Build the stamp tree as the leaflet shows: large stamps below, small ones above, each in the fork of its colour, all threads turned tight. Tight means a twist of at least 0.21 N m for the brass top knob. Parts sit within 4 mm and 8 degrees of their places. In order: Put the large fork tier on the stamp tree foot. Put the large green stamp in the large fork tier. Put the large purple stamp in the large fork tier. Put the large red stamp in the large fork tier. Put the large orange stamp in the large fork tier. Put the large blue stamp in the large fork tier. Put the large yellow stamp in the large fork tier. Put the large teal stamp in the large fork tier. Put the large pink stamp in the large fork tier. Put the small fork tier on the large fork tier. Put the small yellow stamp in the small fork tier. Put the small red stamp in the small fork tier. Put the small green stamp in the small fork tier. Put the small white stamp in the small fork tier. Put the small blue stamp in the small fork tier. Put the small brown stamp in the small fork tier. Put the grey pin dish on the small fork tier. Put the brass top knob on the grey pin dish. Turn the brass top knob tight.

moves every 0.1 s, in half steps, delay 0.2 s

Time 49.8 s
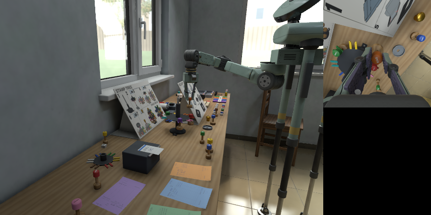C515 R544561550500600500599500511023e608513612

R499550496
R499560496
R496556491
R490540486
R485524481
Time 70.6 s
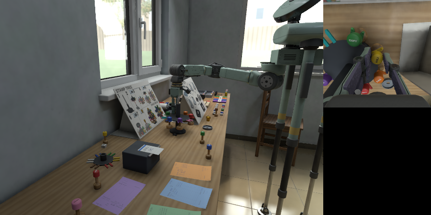C515 R523581545500600500540500592034e594525602

R499464502
R495446505
R490436511
R481432523500502502500
R470428536501506504500
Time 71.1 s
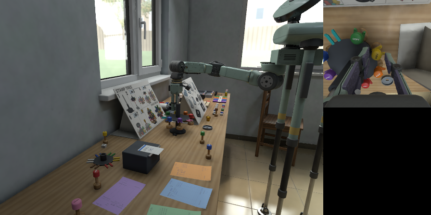C515 R522571547500600500540500592034e594520601

R464430546503506503503
R466438546503506503500
R471446542501504504500
R478454543501504504500
R485462547503504503500
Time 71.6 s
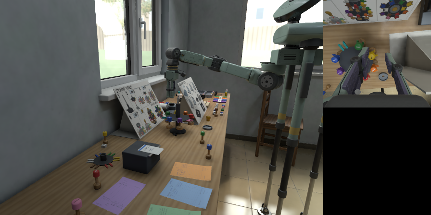C515 R514553558497600501544501590037e594512599

R489470548503504503500
R493472553503506503500
R498476558503506503503
R505482561503504503500
R510488564503504503500
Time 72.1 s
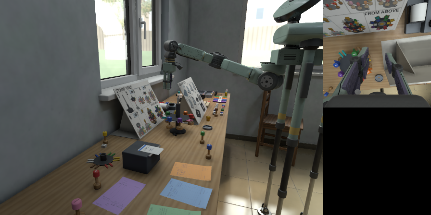C515 R511545570494600503548500588037e597508600

R514492573503506503500
R520496580501506504500
R525498593501506504500
R528500602503506503500
R531500606503506503503
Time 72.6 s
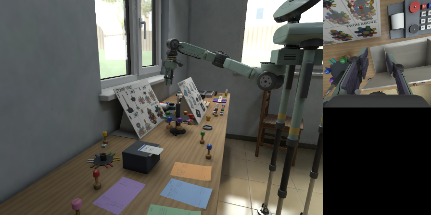C515 R515543592491599505552501585040e606507608

R531500608503506503500
R532500610503508505503
R531502606505508505500
R531502608505508503500
R531500608503506503500
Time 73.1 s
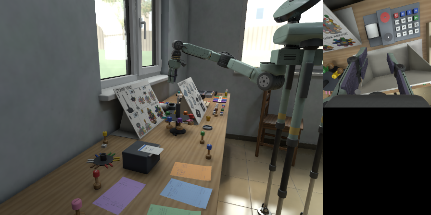C515 R524543622487599509558500582044e618508617

R531500606503506505503
R531500606505508505500
R531500599505508503500
R530500585503506503500
R528500571503504503500
